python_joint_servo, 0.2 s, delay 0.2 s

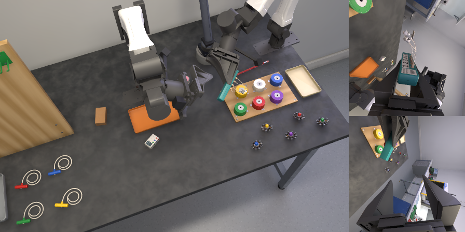R joints -7 -1 84 85 30 8, 317 -179 1099, 20 85 -49, 2 50 87, 75. L joints 77 -8 134 -14 122 -58, 265 -55 973, 69 -65 -32, 45 3 89, 29. Camera 802 -421 1863, -48 14 -87, 38 92 -6
right.servo_j([-0.117, -0.015, 1.462, 1.488, 0.528, 0.142])
right.gripper.move(0.075)
left.servo_j([1.349, -0.141, 2.343, -0.244, 2.126, -1.019])
left.gripper.move(0.029)

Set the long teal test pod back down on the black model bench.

right.servo_j([-0.041, -0.025, 1.520, 1.309, 0.476, 0.275])
left.servo_j([1.314, -0.310, 2.460, -0.269, 2.068, -0.605])
left.gripper.move(0.019)
